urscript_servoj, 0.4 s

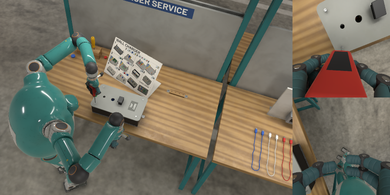R joints 75 112 -38 118 -59 104 1, 291 -396 320, 1 0 -100, -83 -56 -1, 15, tips 0 -17 129, 12 15 130, -12 15 130. L joints 105 42 -63 117 -73 99 27, 317 30 239, 0 4 -100, 31 -95 -3, 35, tips 0 25 144, 12 -27 146, -12 -27 146. Torso joints 481. Base. Camera 13 -1045 1737, 32 48 -81, 89 -45 8
servoj([1.3026, 1.9624, -0.6710, 2.0666, -1.0248, 1.8122, 0.0172]) # right
rq_move(225) # right
set_thumb([0.000, -0.017, 0.129]) # right
set_index([0.012, 0.015, 0.130]) # right
set_middle([-0.012, 0.015, 0.130]) # right
servoj([1.8243, 0.7373, -1.0995, 2.0388, -1.2737, 1.7195, 0.4748]) # left
rq_move(185) # left
set_thumb([0.000, 0.025, 0.144]) # left
set_index([0.012, -0.027, 0.146]) # left
set_middle([-0.012, -0.027, 0.146]) # left
set_torso([0.481])
set_base([0.000, 0.000, 0.0000])

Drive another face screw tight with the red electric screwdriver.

servoj([1.3038, 1.9625, -0.6698, 2.0659, -1.0245, 1.8132, 0.0173]) # right
set_thumb([0.000, -0.016, 0.129]) # right
set_middle([-0.012, 0.014, 0.130]) # right
servoj([1.8169, 0.7371, -1.1049, 2.0468, -1.2843, 1.7155, 0.4668]) # left
rq_move(215) # left
set_thumb([0.000, -0.018, 0.119]) # left
set_index([0.012, 0.009, 0.131]) # left
set_middle([-0.012, 0.009, 0.131]) # left
